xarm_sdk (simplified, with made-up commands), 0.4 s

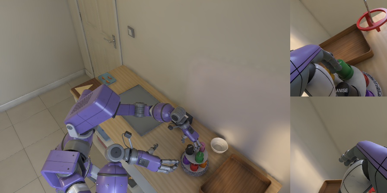R 469 -123 517, 60 63 -49, 74 -67 4, 96, tips 15 -12 123, 21 106 124, 4 106 125, -13 107 122. L 616 137 213, 1 1 -100, -85 52 0, 68, tips 15 -6 124, 24 -88 125, 8 -90 125, -10 -41 66. Base. Camera 445 -614 1324, -8 72 -69, 100 10 -2
right.set_servo_cartesian([468.6, -122.9, 516.6, 175.7, -60.8, 51.4])
right.set_gripper_position(850)
right.move_thumb(15.0, -12.0, 123.1)
right.move_index(21.1, 105.7, 124.2)
right.move_middle(4.0, 106.3, 125.3)
right.move_ring(-12.5, 106.7, 121.6)
left.set_servo_cartesian([616.0, 136.8, 212.6, -179.9, 0.4, -121.4])
left.set_gripper_position(600)
left.move_thumb(15.2, -6.3, 124.5)
left.move_index(24.4, -87.7, 125.2)
left.move_middle(7.7, -90.4, 125.5)
left.move_ring(-9.7, -40.5, 65.8)
base.move(0.0, 0.0, 0.0)

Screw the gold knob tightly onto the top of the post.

right.set_servo_cartesian([469.0, -121.9, 516.5, 175.6, -60.8, 51.5])
left.set_servo_cartesian([622.6, 178.3, 211.6, -180.1, 0.3, -121.2])
left.set_gripper_position(561)
left.move_thumb(15.2, -6.4, 124.5)
left.move_index(23.8, -87.2, 125.1)
left.move_middle(6.7, -82.4, 124.5)
left.move_ring(-9.7, -40.5, 65.9)
base.move(0.1, 0.1, 0.0)
